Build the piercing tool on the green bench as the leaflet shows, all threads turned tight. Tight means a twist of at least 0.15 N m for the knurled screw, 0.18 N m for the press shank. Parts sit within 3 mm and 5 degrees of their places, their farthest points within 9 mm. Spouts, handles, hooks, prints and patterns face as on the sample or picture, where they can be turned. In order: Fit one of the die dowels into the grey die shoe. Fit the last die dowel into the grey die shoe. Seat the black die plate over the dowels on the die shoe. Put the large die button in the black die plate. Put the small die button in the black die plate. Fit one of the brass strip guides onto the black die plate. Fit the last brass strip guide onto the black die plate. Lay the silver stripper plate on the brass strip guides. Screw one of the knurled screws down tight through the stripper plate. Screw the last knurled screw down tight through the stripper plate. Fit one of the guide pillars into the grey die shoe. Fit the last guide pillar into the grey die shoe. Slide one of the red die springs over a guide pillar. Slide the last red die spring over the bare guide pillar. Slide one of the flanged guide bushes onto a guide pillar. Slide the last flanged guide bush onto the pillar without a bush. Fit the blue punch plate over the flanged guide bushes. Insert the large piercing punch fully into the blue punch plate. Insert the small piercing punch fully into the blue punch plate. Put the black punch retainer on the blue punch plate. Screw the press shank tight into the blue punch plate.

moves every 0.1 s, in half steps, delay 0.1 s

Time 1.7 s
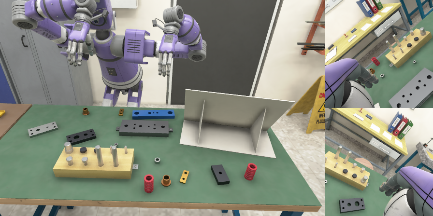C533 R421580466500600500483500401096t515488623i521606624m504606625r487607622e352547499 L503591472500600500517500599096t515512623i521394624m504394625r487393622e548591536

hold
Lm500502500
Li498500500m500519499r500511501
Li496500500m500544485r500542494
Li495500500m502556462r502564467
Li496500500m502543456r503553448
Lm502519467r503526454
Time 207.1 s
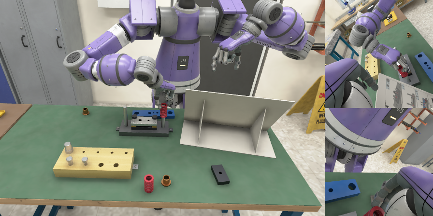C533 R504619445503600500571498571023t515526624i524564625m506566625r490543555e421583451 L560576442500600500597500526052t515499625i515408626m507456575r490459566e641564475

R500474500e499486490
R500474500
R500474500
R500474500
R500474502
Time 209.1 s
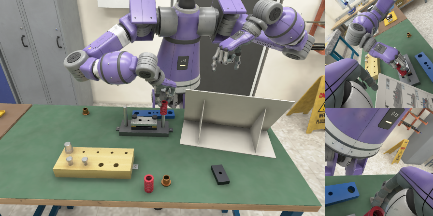C533 R504621445500600502571499571023t515526624i524564625m506566624r490543555e422584450 L561576442500600500597500526052t515499625i515408626m507456575r490459566e641564475

R500562500
R500556500
R500540500
R500526500
R500514500
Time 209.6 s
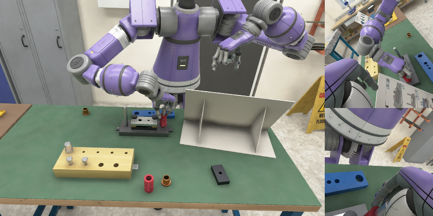C533 R504635445500600502571499571023t515526624i524564625m506566624r490543555e423588453 L560576442500600500597500526052t515499625i515408626m507456575r490459566e641564475

R500508500
R500504500
hold
hold
R500492500t502511497m500495499
R500482500
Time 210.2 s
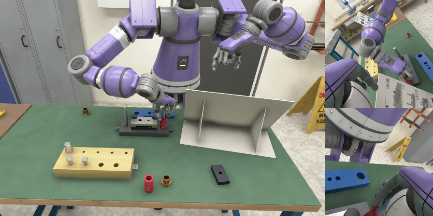C533 R504636445500600502571499571023t515526624i524564625m506566624r490543555e423588453 L561576442500600500597500526052t515499625i515408626m507456575r490459566e641564475

R500474500
R500472500
R500472500
R500474500
R500474500
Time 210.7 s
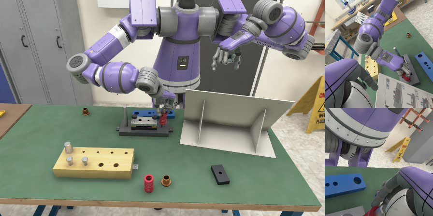C533 R504629445500600502571499571023t516526624i524564625m506566625r490543555e422586452 L561576442500600500597500526052t515499625i515408626m507456575r490459566e641564475

R500474500
R500474500
R500472500
R500472500
R500474502
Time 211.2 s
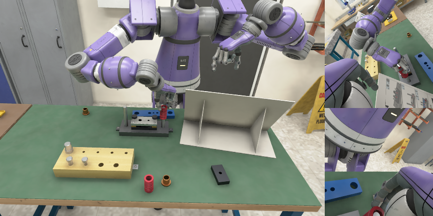C533 R504622445500600502571499571023t516526624i524564625m506566625r490543555e422584450 L560576442500600500597500526052t515499625i515408626m507456575r490459566e641564475

R500474500
R500474500
R500474500
R500474500
R500474500
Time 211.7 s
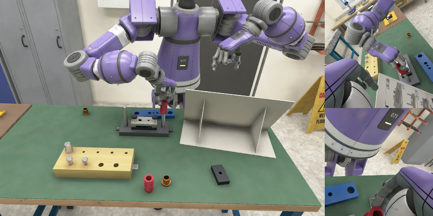C533 R504615445500600502571499571023t516526624i524564625m506566625r490543555e422582448 L560576442500600500597500526052t515499625i515408626m507456575r490459566e641564475

R500474500
R500474500
R500476500
R500484500
hold
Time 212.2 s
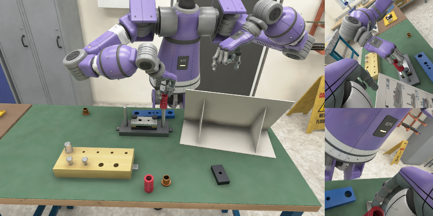C533 R504609445500600502571499571023t516526624i524564625m506566625r490543555e423580446 L561576442500600500597500526052t515499625i515408626m507456575r490459566e641564475

Rt500511498
hold
hold
R500502500500500498500
R502506500499500496500
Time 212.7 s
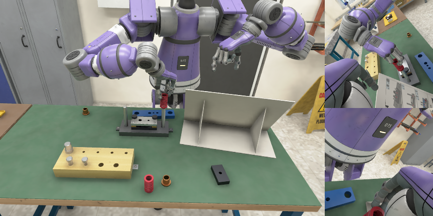C533 R504609445501600502571498571024t515526624i524563625m506566625r490543555e423580446 L561576442500600500597500526052t515499625i515408626m507456575r490459566e641564475

R500510500499500496500
R500512500
R500518500
R500524500
R500538500
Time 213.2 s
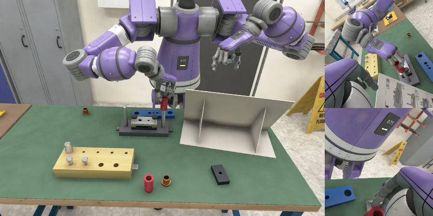C533 R505613445502600502570497571024t515526624i524563625m506566625r490543555e422582448 L561576442500600500597500526052t515499625i515408626m507456575r490459566e641564475

R500550500
R500562500e498514514
R500566500e500514514
R500562500
R500554500
